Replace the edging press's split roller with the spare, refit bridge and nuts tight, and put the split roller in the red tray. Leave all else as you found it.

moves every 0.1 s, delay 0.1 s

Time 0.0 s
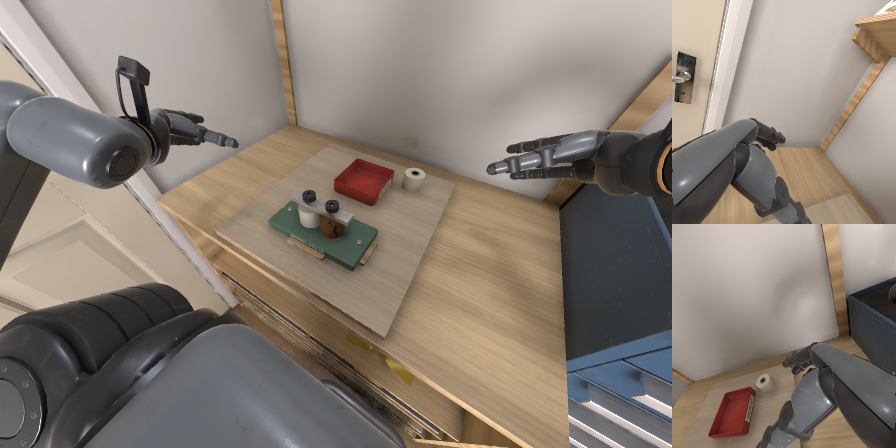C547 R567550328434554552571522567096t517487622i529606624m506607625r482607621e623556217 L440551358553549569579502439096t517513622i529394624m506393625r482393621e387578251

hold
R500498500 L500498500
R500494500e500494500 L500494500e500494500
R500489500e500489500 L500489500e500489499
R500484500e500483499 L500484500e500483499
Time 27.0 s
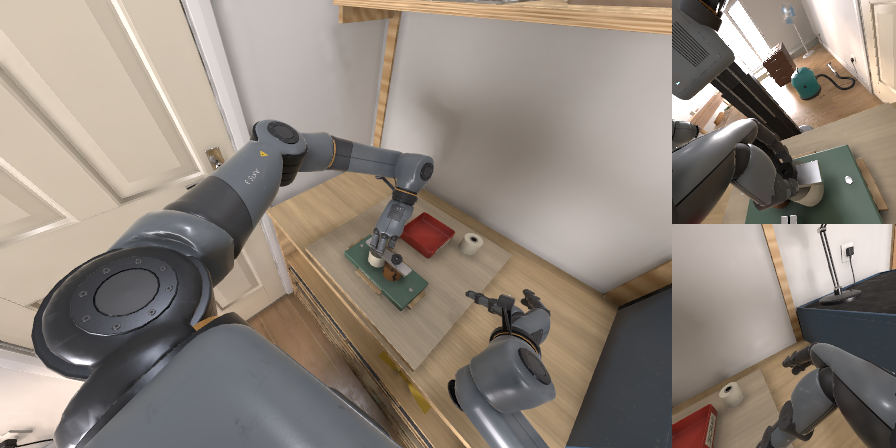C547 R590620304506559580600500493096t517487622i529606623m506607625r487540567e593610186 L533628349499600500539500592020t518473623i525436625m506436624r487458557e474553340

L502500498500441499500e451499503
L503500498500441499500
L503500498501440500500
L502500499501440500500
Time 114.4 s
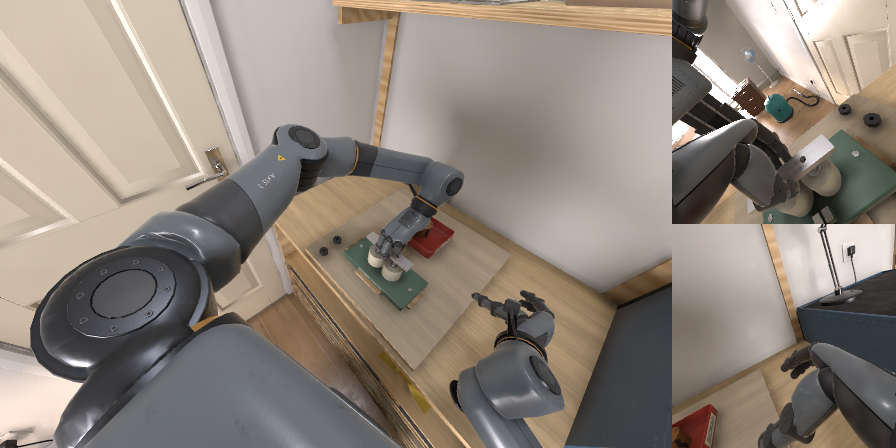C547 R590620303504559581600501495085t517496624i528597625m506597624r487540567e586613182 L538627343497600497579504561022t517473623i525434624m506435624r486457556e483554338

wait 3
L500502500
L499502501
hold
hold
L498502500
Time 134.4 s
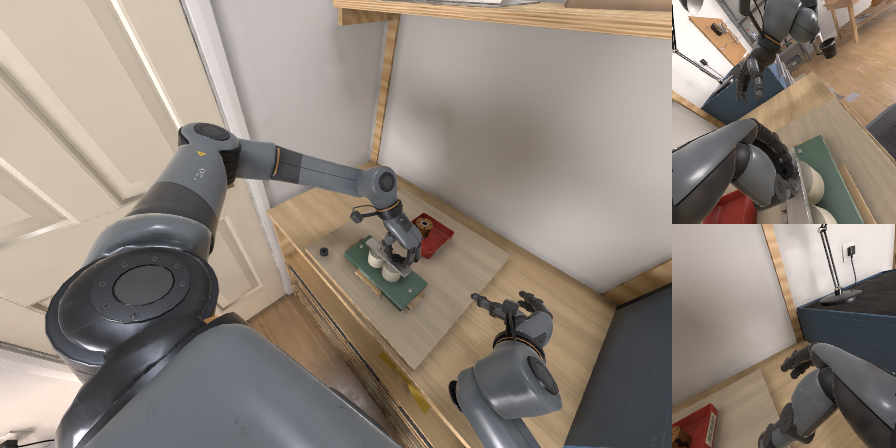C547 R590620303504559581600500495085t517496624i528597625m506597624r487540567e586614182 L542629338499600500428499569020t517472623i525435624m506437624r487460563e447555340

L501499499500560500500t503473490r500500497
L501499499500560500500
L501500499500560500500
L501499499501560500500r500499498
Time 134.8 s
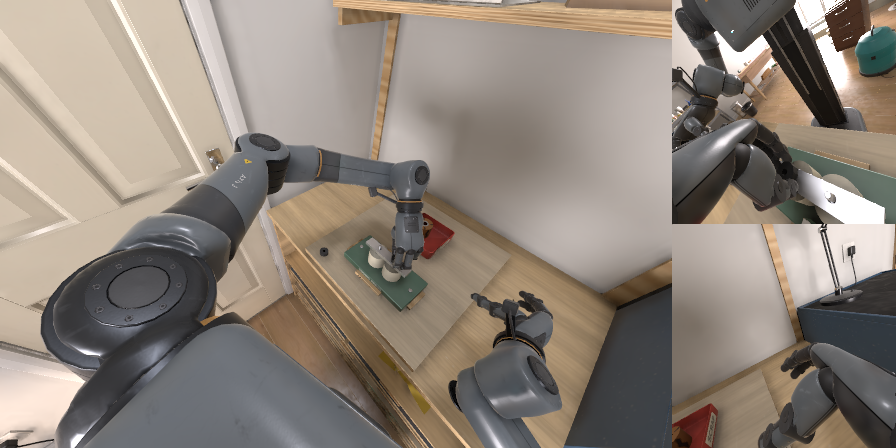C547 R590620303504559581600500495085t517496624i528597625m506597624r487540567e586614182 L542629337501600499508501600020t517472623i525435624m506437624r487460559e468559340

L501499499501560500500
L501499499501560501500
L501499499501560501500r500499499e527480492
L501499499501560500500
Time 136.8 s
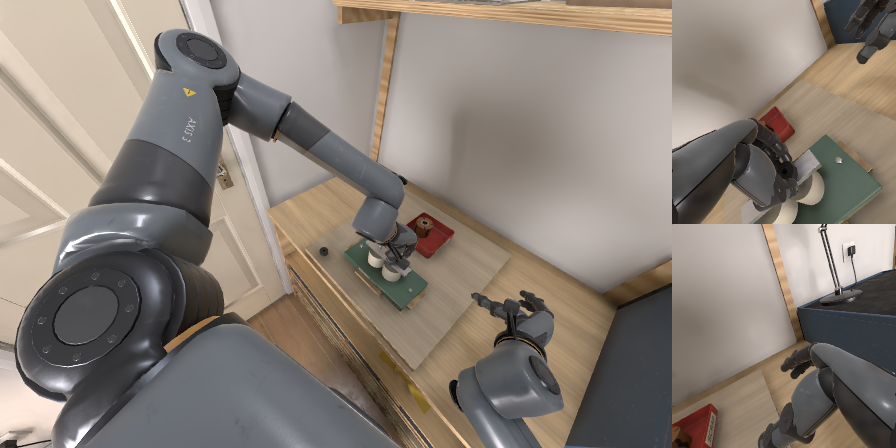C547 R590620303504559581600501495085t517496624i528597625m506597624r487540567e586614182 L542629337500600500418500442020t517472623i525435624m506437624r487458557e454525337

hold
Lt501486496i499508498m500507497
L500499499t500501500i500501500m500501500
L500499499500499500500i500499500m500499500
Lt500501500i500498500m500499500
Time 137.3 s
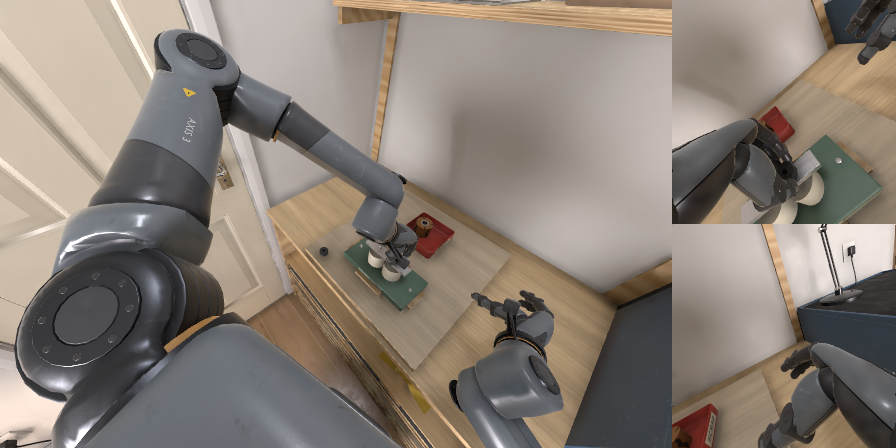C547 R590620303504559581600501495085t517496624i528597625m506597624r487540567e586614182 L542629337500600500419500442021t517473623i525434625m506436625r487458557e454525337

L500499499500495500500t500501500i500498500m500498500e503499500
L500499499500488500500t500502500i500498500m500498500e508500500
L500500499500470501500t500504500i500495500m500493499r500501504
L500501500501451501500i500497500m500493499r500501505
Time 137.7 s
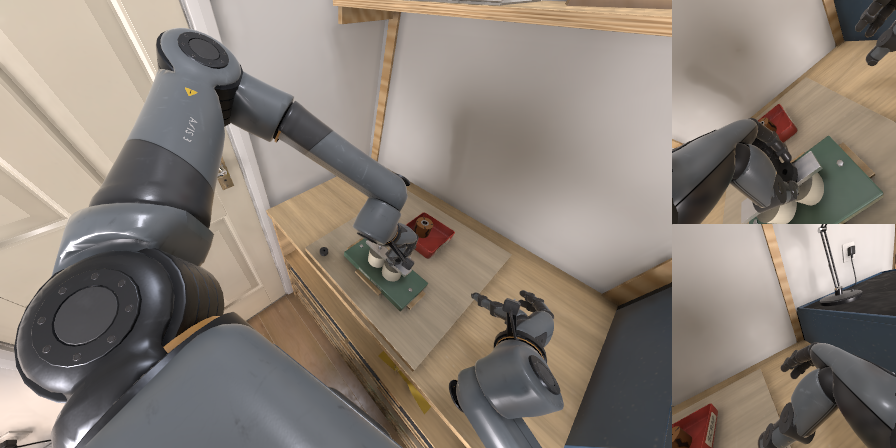C547 R590620303504559581600500495085t517496624i528597625m506597624r487540567e586614182 L542628337500600500424500435026t517475623i525431625m506433625r487458557e455525337

L501501501501442500500m500495500r500501505e545513502
L501500501501440500500m500499500r500501505
L500500500501440501500r500501505
L500501500501440501500m500501500
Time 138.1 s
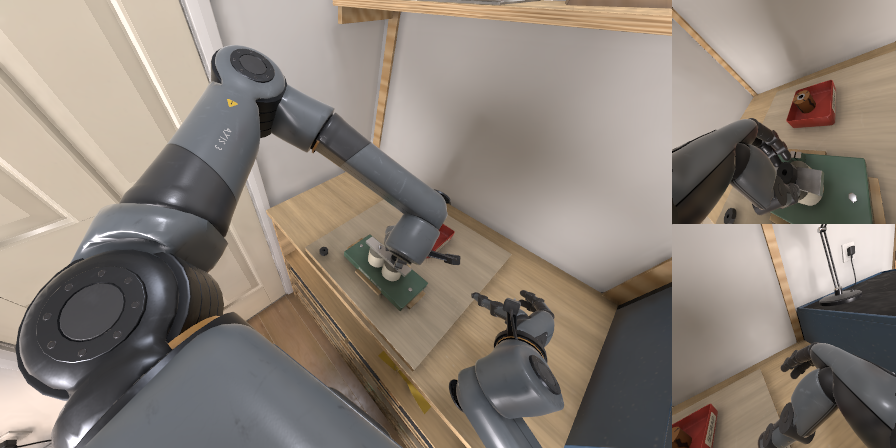C547 R590620303504559581600501495085t517496624i528597625m506597624r487540567e586614183 L542628337501600499494499400034t517478623i526428625m506427625r487460563e471530338

L500501500501440501500
L500501500500440501500
L500501500500441501500
L499500500501441500500e512521497
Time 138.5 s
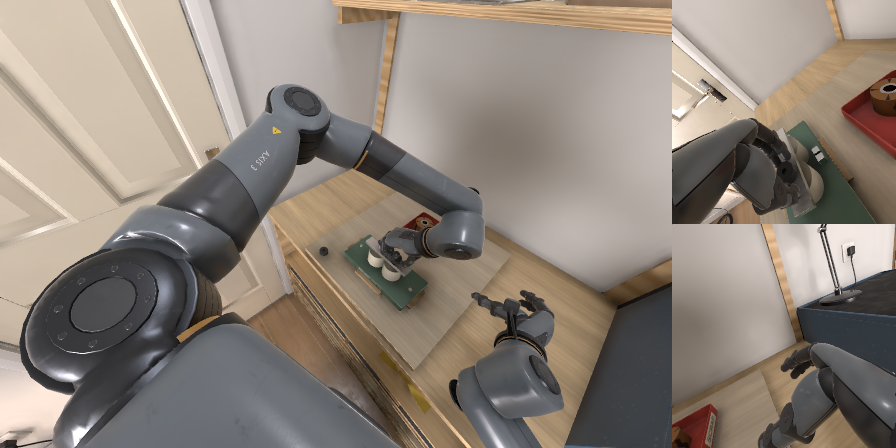C547 R590620303504559581600501495085t517496624i528597625m506597624r487540567e586614183 L542628337500600500575500434034t517479623i526428625m506428624r487460566e485541336

L499500500501441500500e508513497
L499500500501441500500
L500500500500441500500
L499500501500441500500
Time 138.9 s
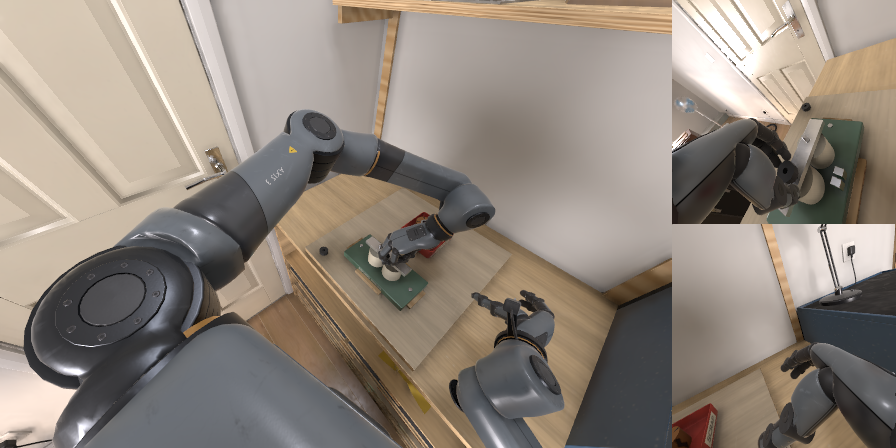C547 R590619303504559581600501495085t517496624i528597625m506597624r487540567e586614183 L542628337500600500599500517034t517479623i526428625m506428624r487460566e489549335

L499501501501441500500
L499500500501441500500
L499500500501441499500
L499500500501441499500
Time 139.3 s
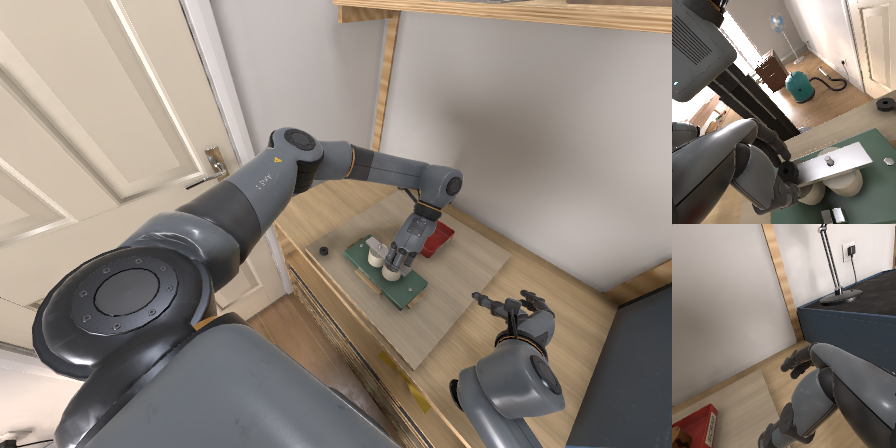C547 R590619303504559581600501495085t517496624i528597625m506597624r487540567e586614182 L542628337499600500549500587034t517479623i526428625m506428624r487460566e479556339

L499500500500441499500
L499500500500441499500
L499500500501440499500
L499500500501441499500
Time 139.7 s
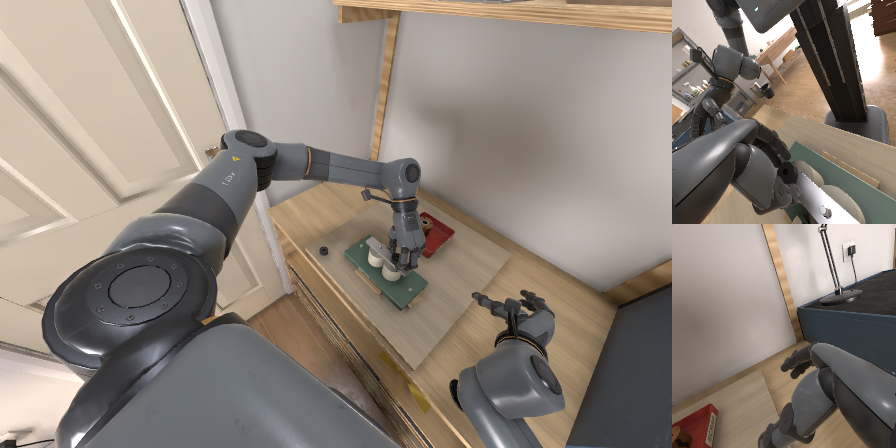C547 R590619303504559581600501495085t517496624i528597625m506597624r487540567e586614182 L542628337499600500463500593034t517479623i526428625m506428624r487460566e457558341

L500499499501444499500
L500499498501448499500
L501499498501464499500e487473496
L501499499500485499500
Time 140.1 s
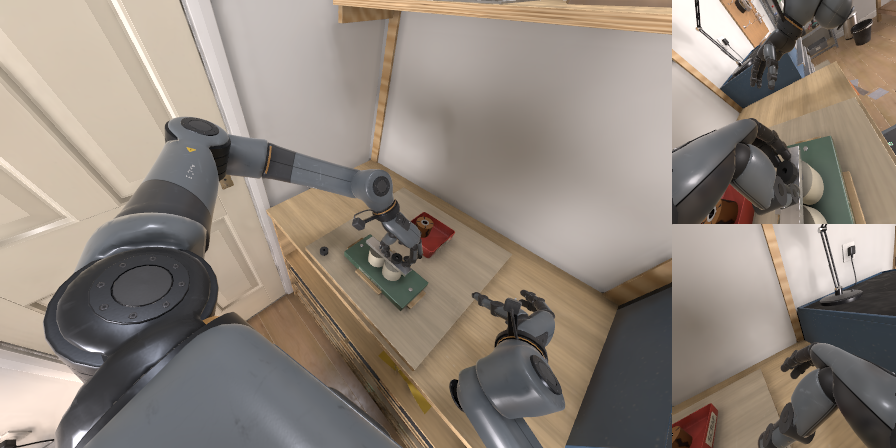C547 R590619303504559581600500495085t517496624i528597625m506597624r487540567e586614183 L542628338499600500406499533034t517479623i526428625m506428624r487460566e440550339

hold
hold
Li500502500m500501500
Lt500496500i499505500m500505500
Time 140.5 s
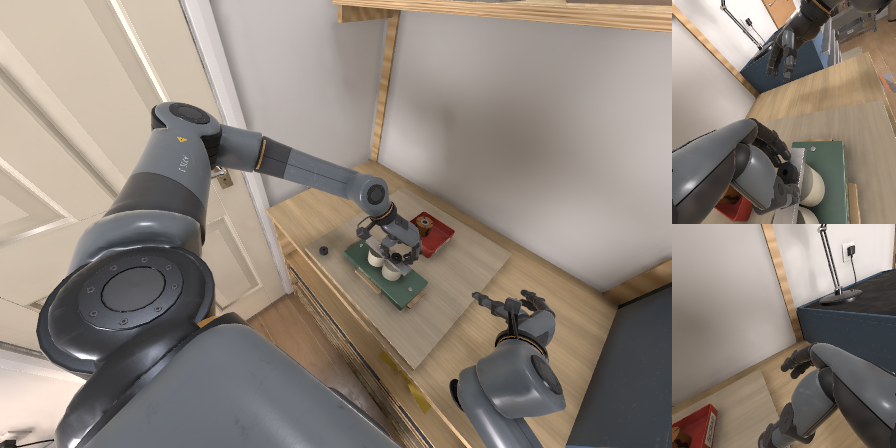C547 R590619303504559581600501495085t517496624i528597625m506597624r487540567e586614183 L542628338500600500402500520034t517479623i526428625m506428624r487460566e439546338

Li499505500
R500500500 Lt500496500i499506500m500505500
L499500500500501500500t500497500i499506500m500505500
L499500500500502500500t500501500i500501500m500505500
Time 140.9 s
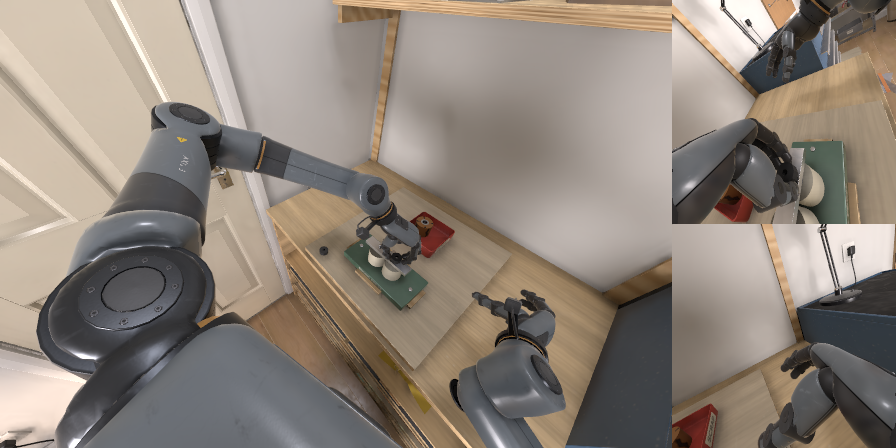C547 R590619303504559581600501495085t517496624i528597625m506597624r487540567e586614183 L542628338500600500402500521026t517475623i525434625m506433625r487460566e439546338

L499500500500504500500t500502500m500502500
L499500500500511500500t501490498i499508498m500504498r500499499
L499501500500529500500t502478494i499514496m500509495r500500497
L499501500500547500500t503471490i499518494m500514493
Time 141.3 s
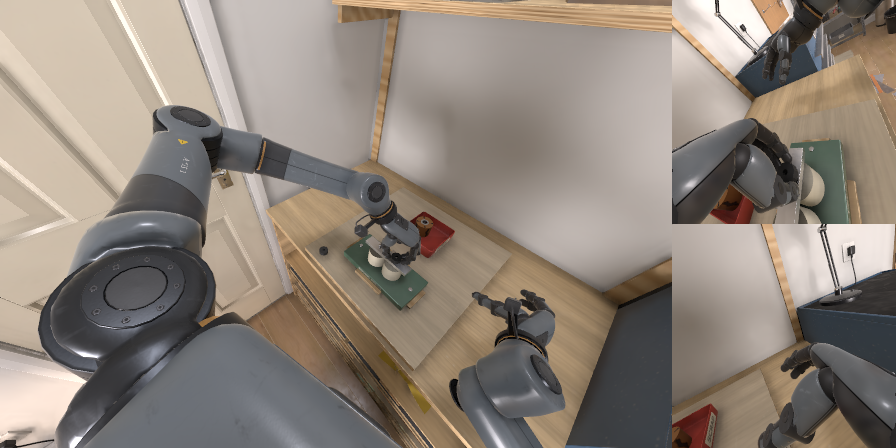C547 R590619303504559581600501495085t517496624i528597625m506597624r487540567e586614183 L542627338500600500404500529023t517475623i525434625m506436625r487460566e439548339

L500500500500556500500r500500497
L500500499500559500500r500500497
L500500499500560500500m500513495r500500497
L501500499500560500500r500500497
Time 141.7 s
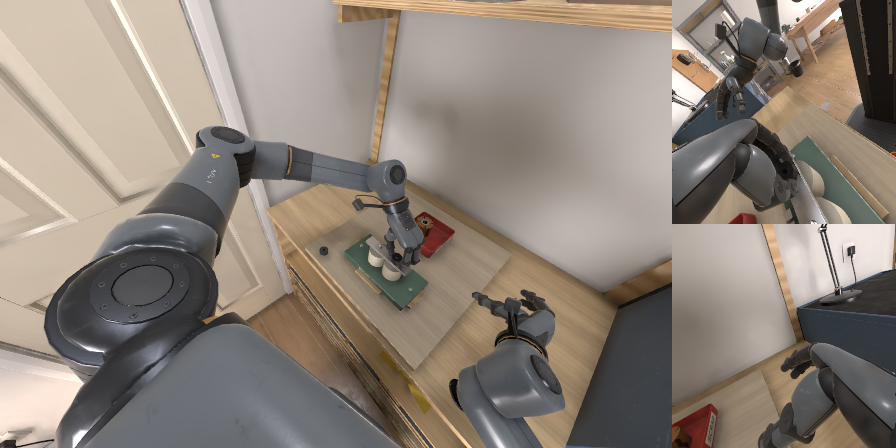C547 R590619303504559581600500495085t517496624i528597625m506597624r487540567e586614183 L542628337500600500452500588020t517472623i525436625m506436624r487460562e453557341

L501500499500560500500
L501500499500560500500r500499497
L501500499500560501500
L501500499501560501500
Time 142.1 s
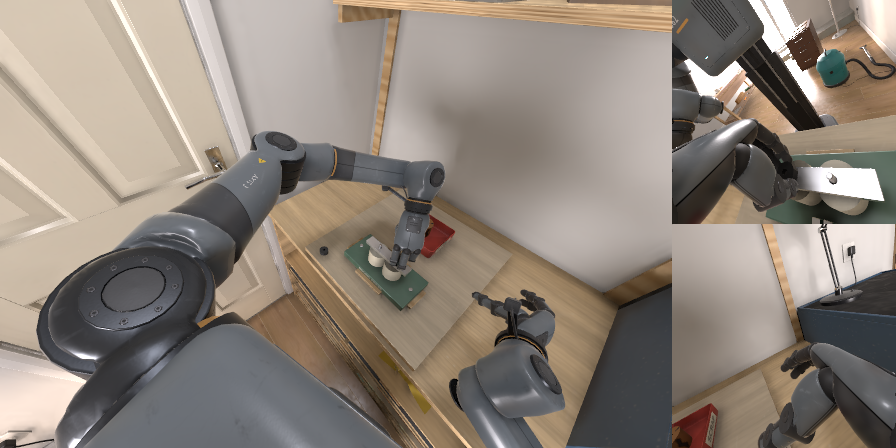C547 R590619303504559581600500495085t517496624i528597625m506597624r487540567e586614183 L542628337501600499539500592020t517472623i525436625m506437624r487460559e475558339

L501500499501560500500r500499499
L501500499500560500500
R500500499 L501500499500560500500e513476495
L501500499500560500500
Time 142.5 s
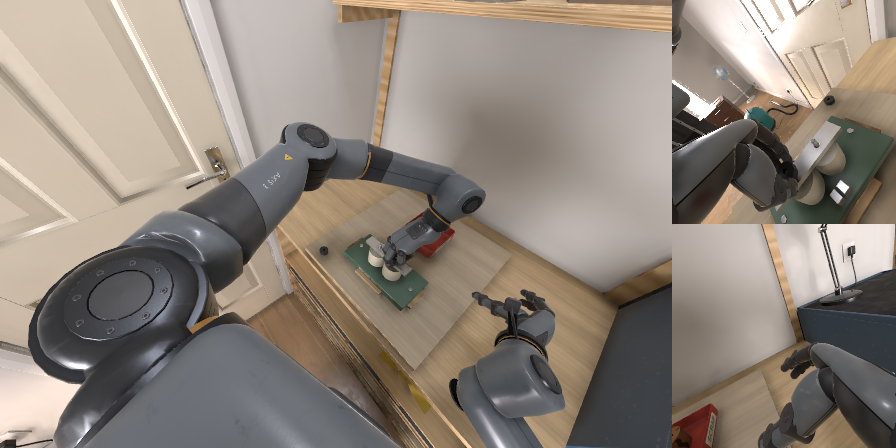C547 R590619303504559581600500495085t517496624i528597625m506597624r487540567e586614183 L542628337500600499596500528020t518472623i525435625m506437624r487458557e488552336

L501500499500561500500
L501500499500561499500
L501500500500560499500
L500500500500560499500
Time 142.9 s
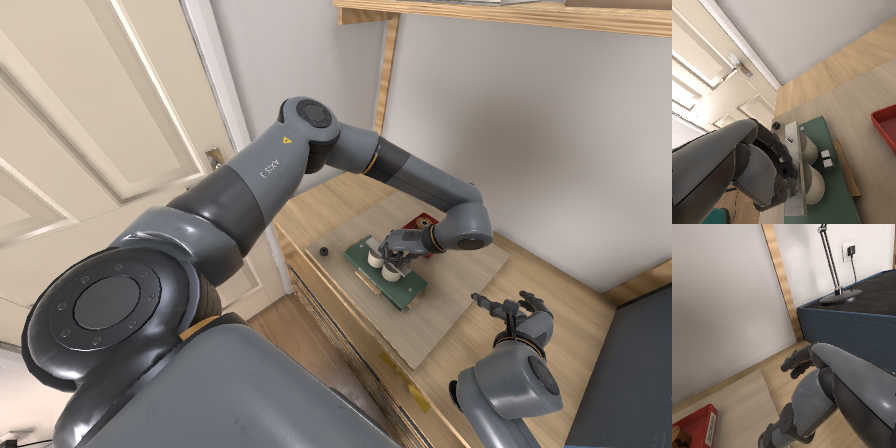C547 R590620303504559581600500495085t517496624i528597625m506597624r487540567e586614182 L542629337499600499581500442019t518472623i525435625m506436624r487458557e487542336

L500500500500560499500
L500500499499560500500
R500500501 L500499499499560500500
L500499499499559500500t502474491r500499499
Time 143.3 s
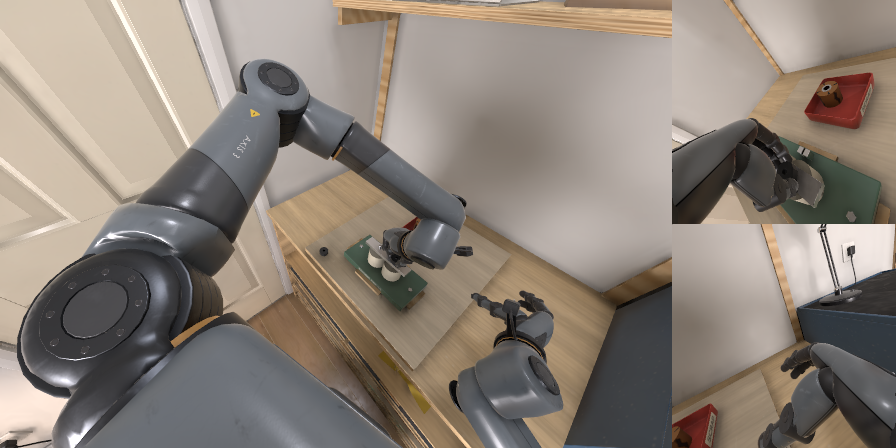C547 R590620303504559581600501495085t517496624i528597625m506597624r487540567e586614182 L542629337500600500505500400020t517472623i525435625m506436624r487458557e475532338

L500500499499559500500
L500500499499557500500
L500499499500537499500
hold
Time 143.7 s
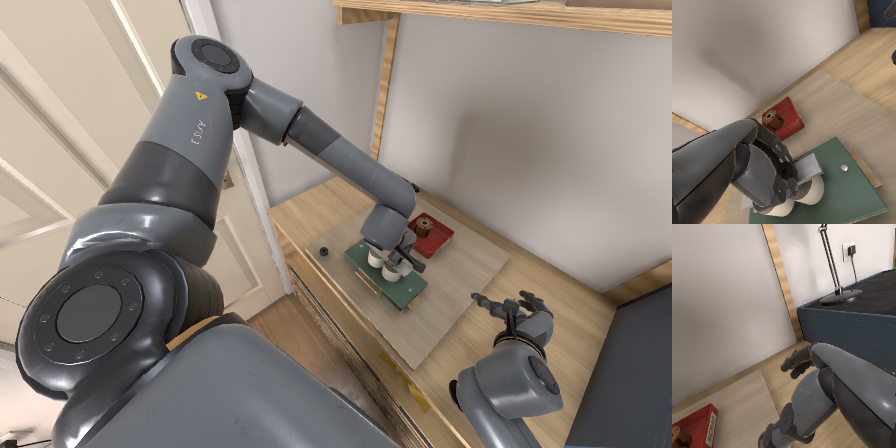C547 R590620303504559581600501495085t517496624i528597625m506597624r487540567e586614182 L542629337499600500426499433020t517472623i525435625m506436624r486457556e456526337

L500499499499502500500
Lt502480494i499514496m500510496
hold
Lt502482494i499512496m500509496
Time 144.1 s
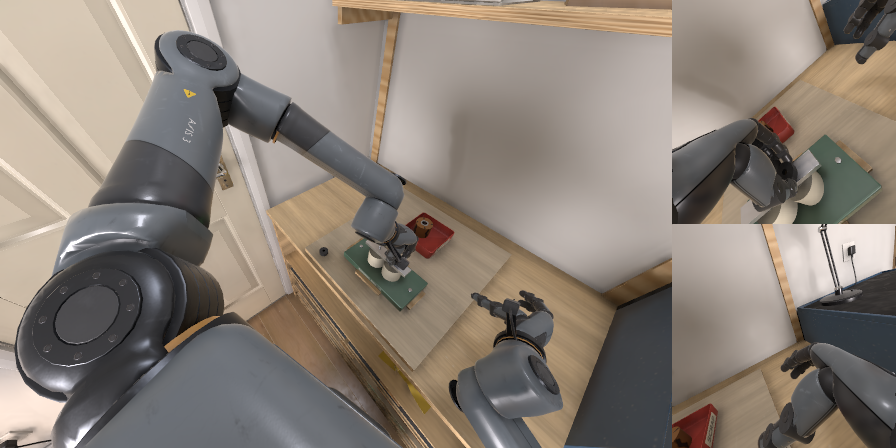C547 R590620303504559581600501495085t517496624i528597625m506597624r487540567e586614182 L542629337500600500418500443020t516472623i525436625m506436624r486457556e454526337

L500499499500499500500t501493499i500505499m500503499
Lt500501500i500499500m500499500
L499499499500499500500i500499500m500499500
L499500499500498500500t500501500i500498500m500499500
L500500499500495500500t500502500i500498500m500499500
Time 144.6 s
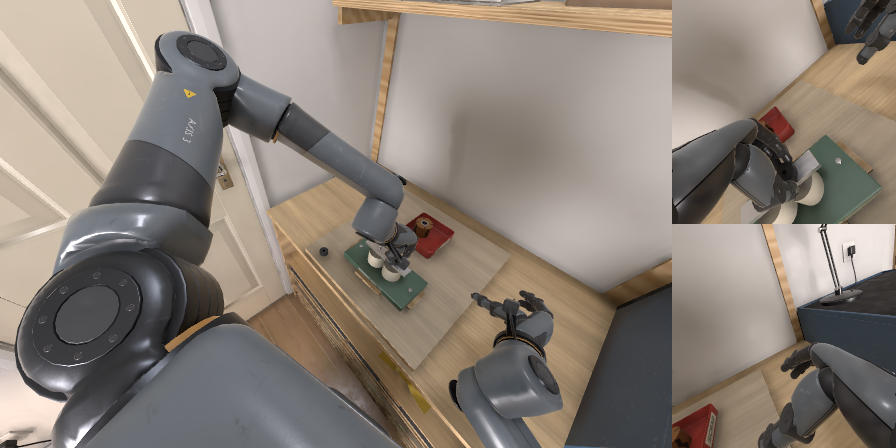C547 R590620303504559581600501495085t517496624i528597625m506597624r487540567e586614182 L542629337500600500419500442024t516474623i525434625m506434625r486457556e454526337

L500500500500490500500t500505500i501495499m500495499r500500501
L500500500500472501500i501494499m500494499r500501505e518504502
L501500500500453501500t501502500i500496499m500495499r500503506
L502500500501444500500i500499500m500498500r500502507
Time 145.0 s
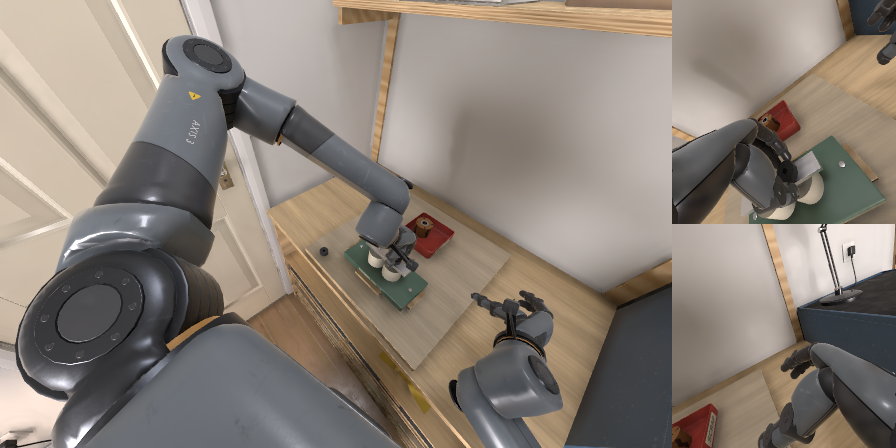C547 R590620303504559581600500495085t517496624i528597625m506597624r487540567e586614182 L542629337500600500433499426032t516478623i526429625m506430624r487458558e457527338

L501500500501442500500r500501505
L500500500501441501500r500500504
L499500500501441501500m500501500e542519495
L500500500501442501500
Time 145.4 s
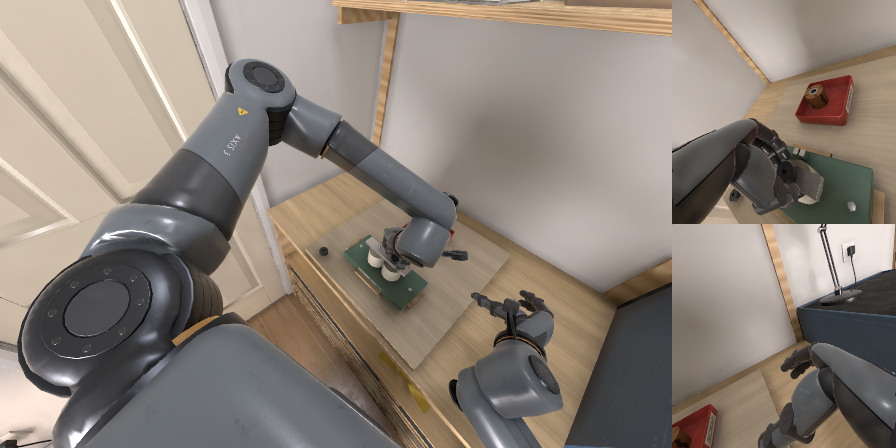C547 R590620303504559581600501495085t517496624i528597625m506597624r487540567e586614183 L542629337500600499512499401034t517478623i526428625m506427624r487460565e474534338

L501500500501442501500
L500501500501442501500
L500501500501442500500e515522496
L500500500500443500500e509516497
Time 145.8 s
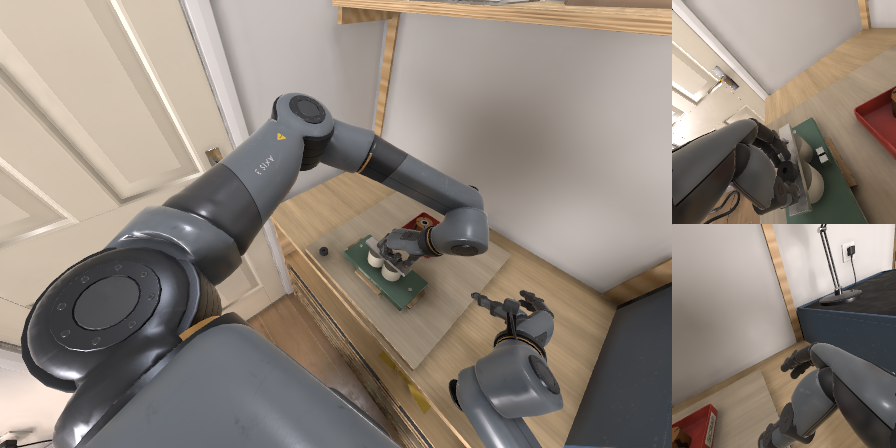C547 R590620303504559581600501495085t517496624i528597625m506597624r487540567e586614183 L542629337500600500584500446034t517478623i526428625m506428624r487460566e486544336

L499499501500443500500
L499500501501443500500
L499501500501442500500
L500500500501442500500e480514507
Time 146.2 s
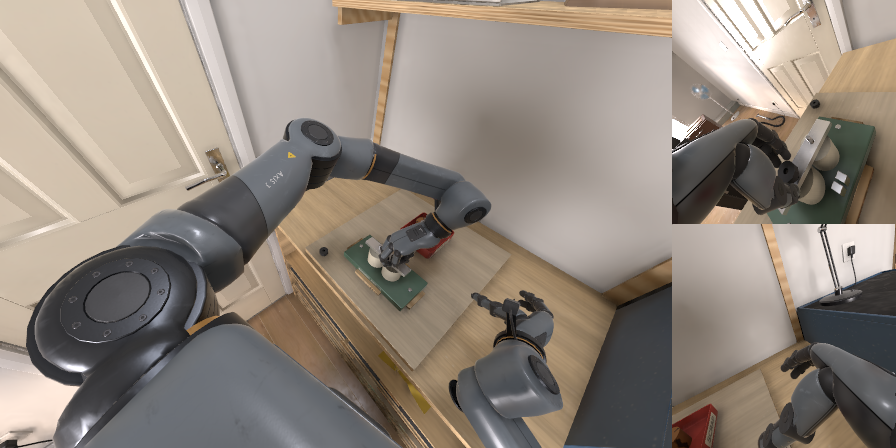C547 R590620303504559581600501495085t517496624i528597625m506597624r487540567e586614183 L542629337500600500596500529034t517478623i526428625m506428624r487460566e488552336

L499500501500443500500
L499500501500443499500
L499500500501442499500
L499500500501442500500
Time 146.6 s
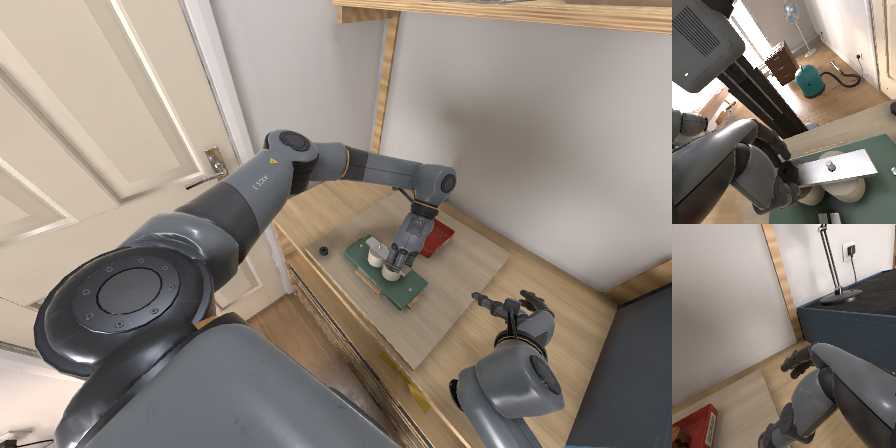C547 R590619303504559581600501495085t517496624i528597625m506597624r487540567e586614183 L542628337499600500539500592034t517478623i526428625m506428624r487460566e476557339

L499500500501442500500
L499500499501442499500
L500499499501445499500
L500499499500465499500
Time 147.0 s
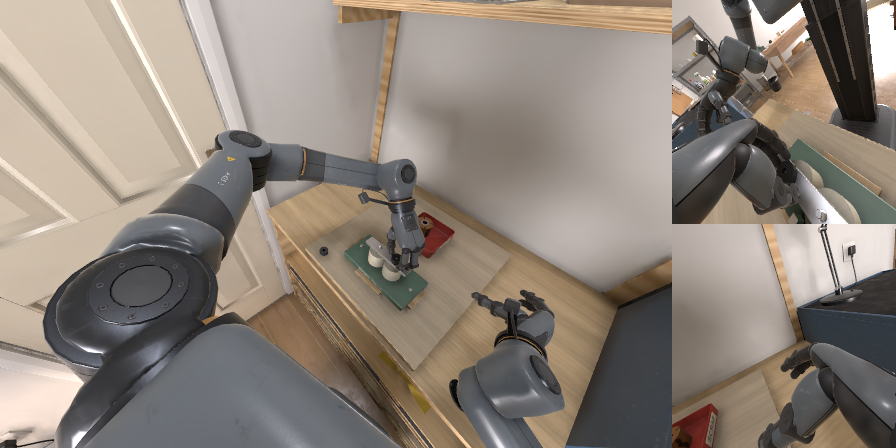C547 R590619303504559581600501495085t517496624i528597625m506597624r487540567e586614182 L542629338499600500454499589034t517478623i526428625m506428624r487460566e454558341

L501499499500487498500
R501500500 L501500499
R501500500
Lt500499500i500502500m500501500
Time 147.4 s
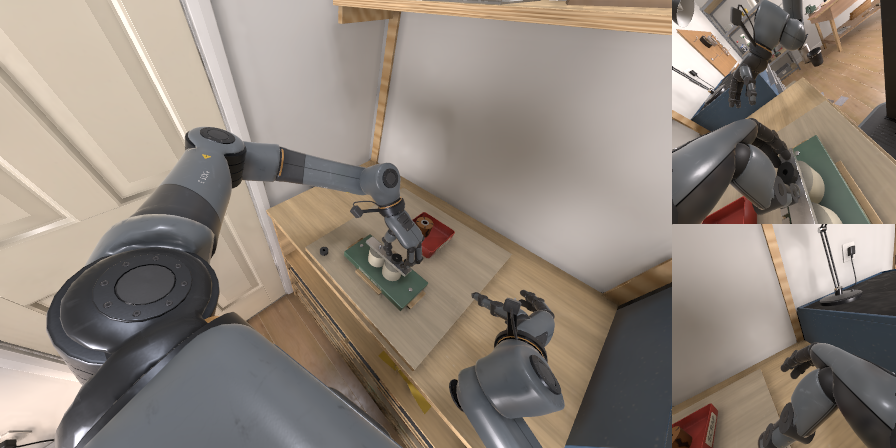C547 R590619303504559581600501495085t517496624i528597625m506597624r487540567e586614183 L542628338500600500428500570034t517478623i526428625m506428624r487460566e446556340

Lt500496500i500505500m500504500
hold
Lt500496500i500505500m500504500
L500500500500501501500t500502500i500505500m500504500
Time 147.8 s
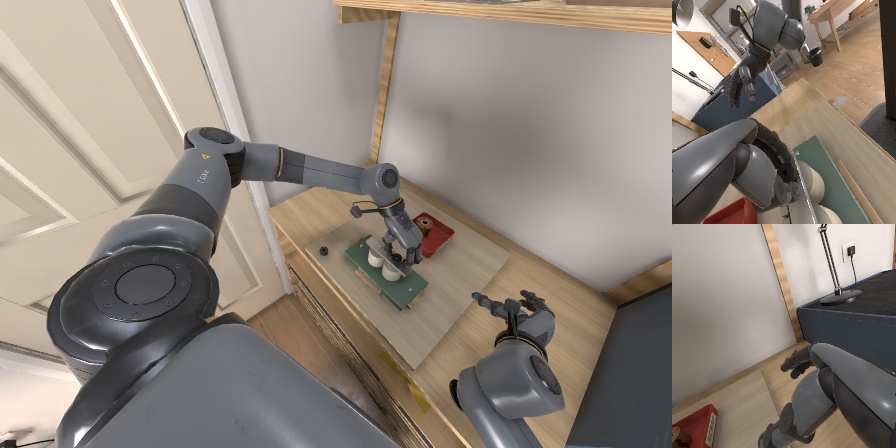C547 R590619303504559581600500495085t517496624i528597625m506597624r487540567e586614183 L542628337500600500429500570028t517476623i525432625m506431624r487460566e446556340

Li500505500m500504500
L500500500500501500500i500500499m500504500
L500500501500504499500m500504500
L499500501500510500500i500501500m500499500
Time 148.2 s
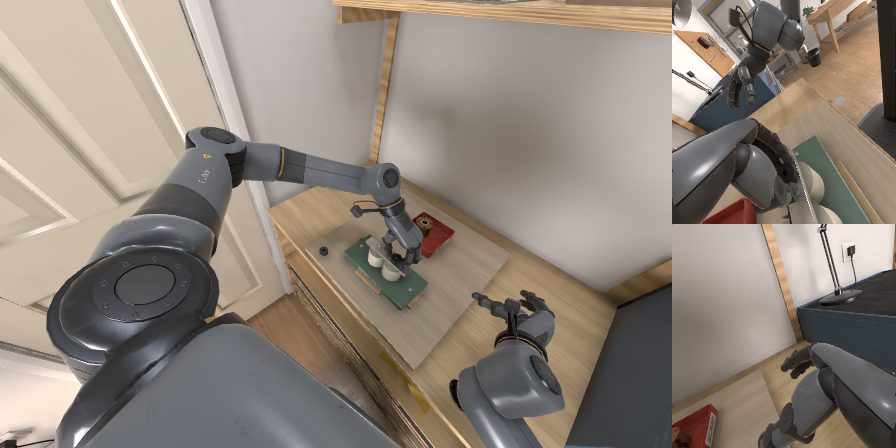C547 R590619303504559581600501495085t517496624i528597625m506597624r487540567e586614183 L542628337500600500429500571025t517477623i525435625m506436624r487460566e446556340

L499500501500528500500t501490498i499507499m500504498r500500499
L500500500500547500500t502479495i499513497m500509496r500500497
L500500500500556500500t503471491i499517495m500514494
L500500500500558500500t502474491r500500497
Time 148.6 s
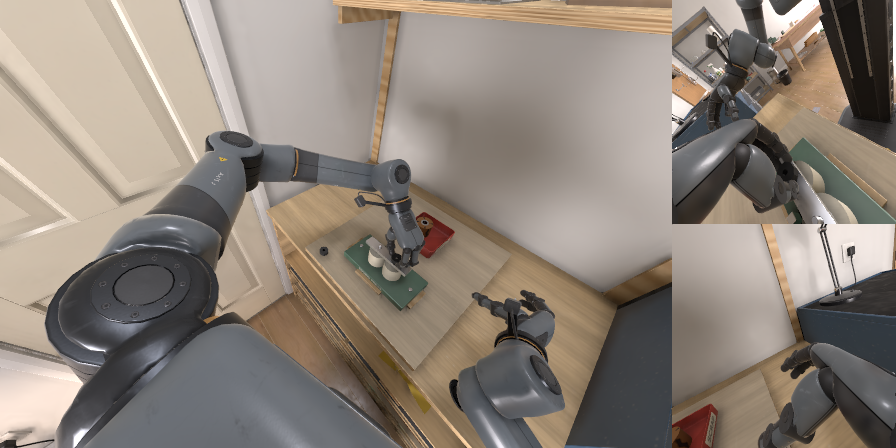C547 R590619303504559581600500495085t517496624i528597625m506597624r487540567e586614183 L542628338500600500463500593021t517473623i525435625m506437624r487460565e456559341

L500500500500558500500t502474491i499517495m500513495r500500497
L501500500500558500500t502474491m500513494
L501500500500558501500i499517494r500500497
L501500500501558500500
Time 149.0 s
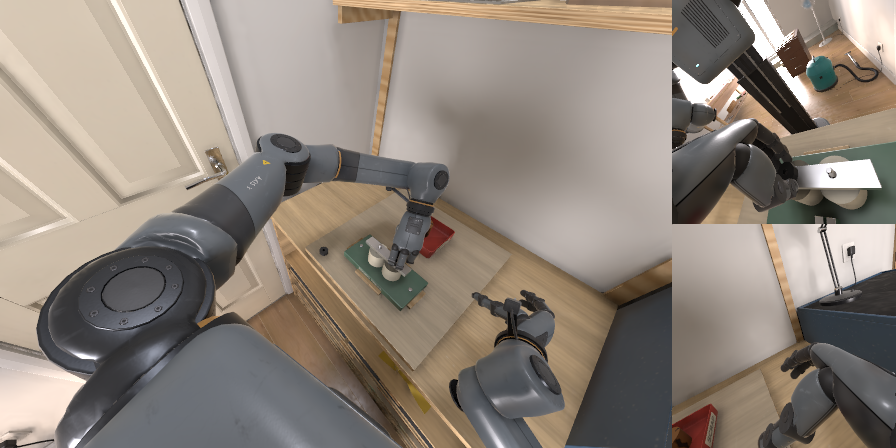C547 R590619303504559581600500495085t517496624i528597625m506597624r487540567e586614183 L542628337501600499548500588020t517472623i525435625m506437624r487460561e477558339

L501500499501558500500r500499497
L501500499500558500500
L502500499500558500500
L502500499500559500500r500499499
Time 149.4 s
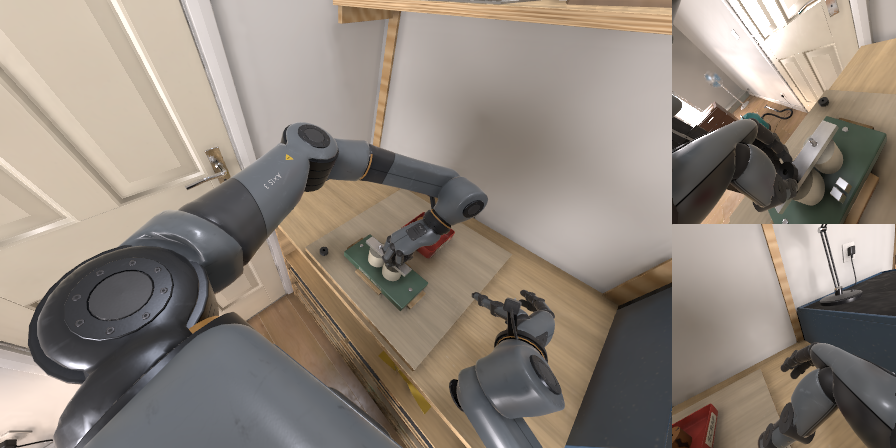C547 R590619303504559581600500495085t517496624i528597625m506597624r487540567e586614183 L542629337500600500598500521020t517473623i525435625m506437624r487459558e488552336

L501500499500559500500e496471500
L501500499499558499500
L501500499499558499500
L501500499499559499500
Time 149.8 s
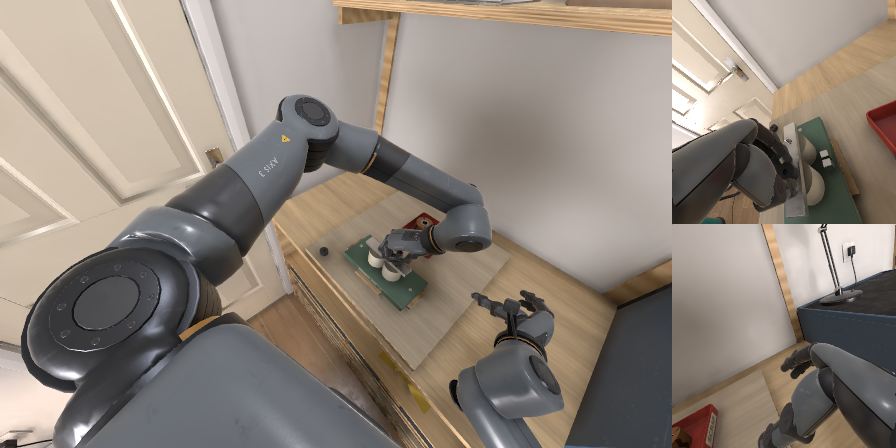C547 R590620303504559581600500495085t517496624i528597625m506597624r487540567e586614182 L542629337499600500579500438020t517472623i525435625m506437624r487458557e487541336

L501500499499559499500
L501499499500556500500
L501499498500537500500
hold
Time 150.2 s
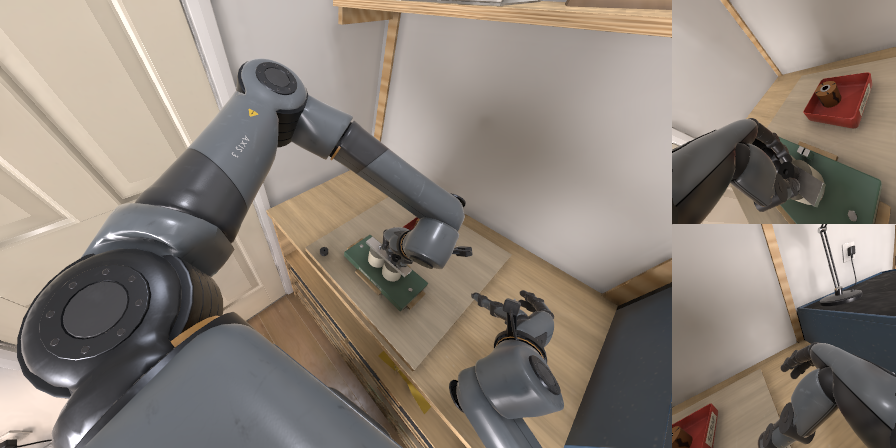C547 R590620303504559581600500495085t517496624i528597625m506597624r487540567e586614182 L542629337500600500504500400019t520473623i525435625m506438624r487458557e475532338

hold
L502499498500501500500t496474490m500511495r500499499
hold
L502499499500503500500
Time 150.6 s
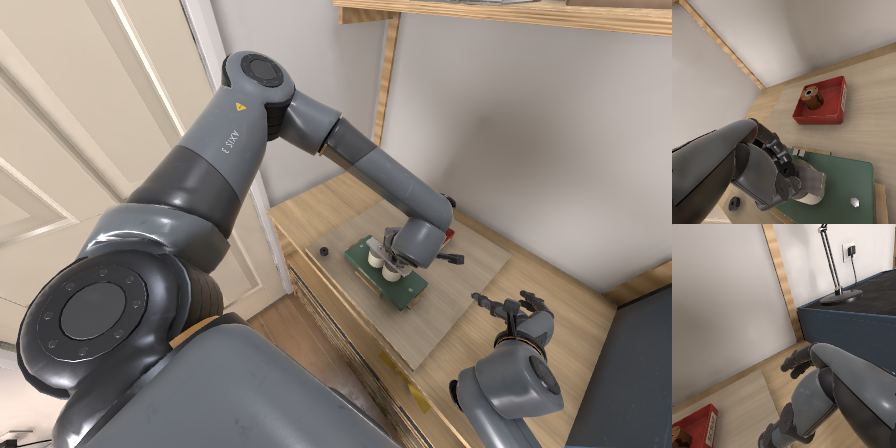C547 R590620303504559581600500495085t517496624i528597625m506597624r487540567e586614182 L542629337499600500492500400019t522472623i525435625m506439624r486458557e472531338

L502499499499521500500
L502499499499539499500t495475491i499518494
L502499498499532499500
L502499498500514499500
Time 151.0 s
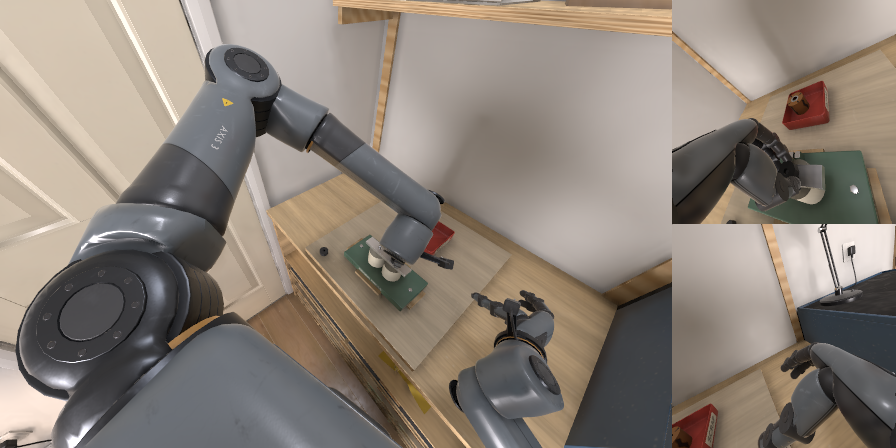C547 R590620303504559581600501495085t517496624i528597625m506597624r487540567e586614182 L542629337499600500464500407019t522472623i525435625m506438624r486457556e465529338

L503499497500504500500t493474490
L501499498
hold
Lt495479493i499512496m500511495
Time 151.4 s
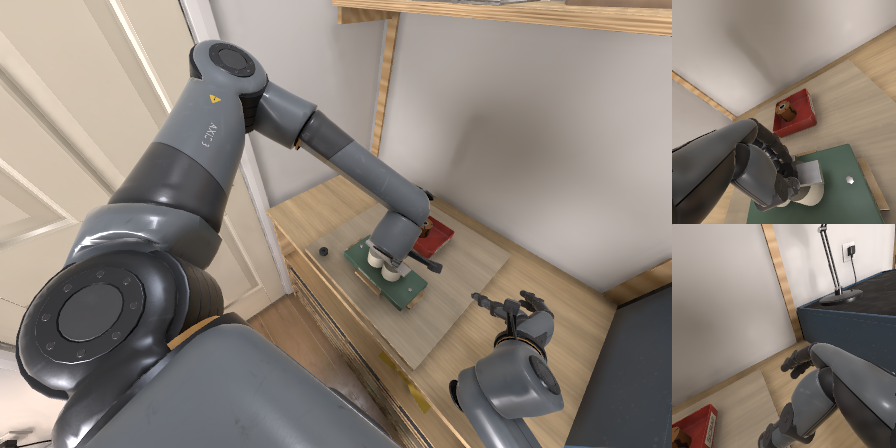C547 R590620303504559581600501495085t517496624i528597625m506597624r487540567e586614182 L542629337499600501453500412019t520472623i525436625m506437624r486457556e462528338

Lt498492498i500505499m500504499
Lt500501500i500499500m500499500
Lt500501500i500499500
Lt500502500i500499500m500499500
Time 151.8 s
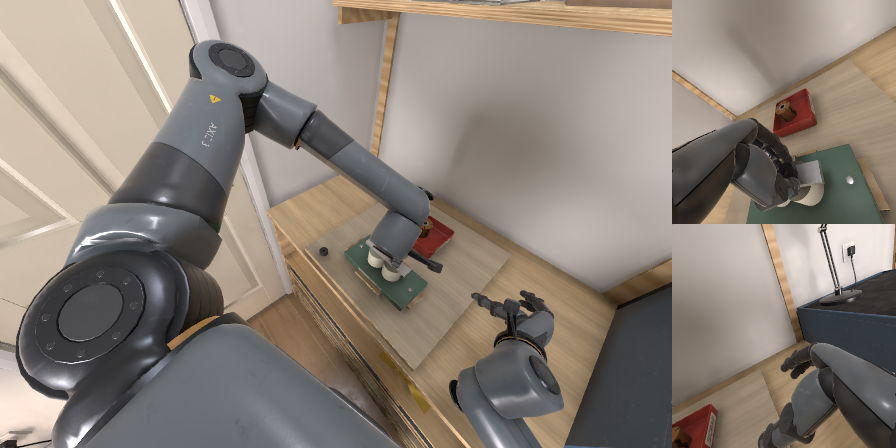C547 R590620303504559581600501495085t517496624i528597625m506597624r487540567e586614182 L542629337500600501453500412021t520473623i525435625m506436625r486457556e463528338

Lt499502500i500498500m500499500
L499499500t499505500i501495500m500495500r500501501
L500491500500498500500t498510500i501488499m500488499r500501505e498492498
L500482500500495500500t498507500i501491499r500503506e498488496
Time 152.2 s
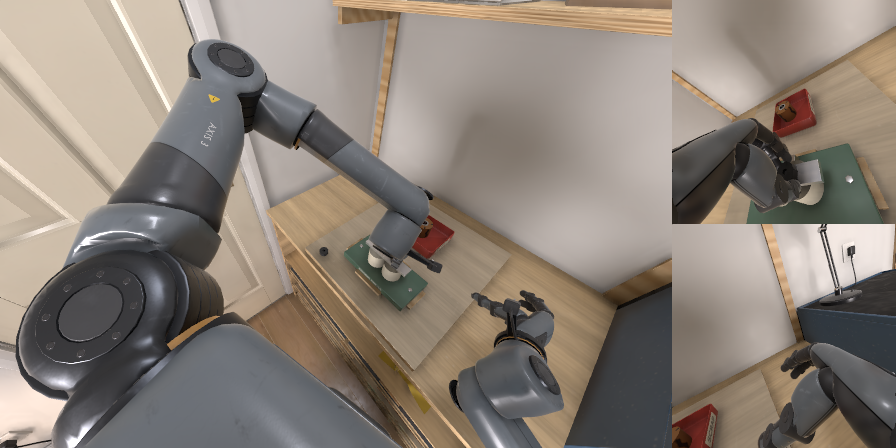C547 R590620303504559581600501495085t517496624i528597625m506597624r487540567e586614182 L542628337500600500453500412027t520476623i525432625m506433625r486457556e462528338

L499479500500487500500m500494500r500502507
L496481501500479500500t498501500i500499500r500501505
L486488507500471500500r500500504
L474494512500465500500
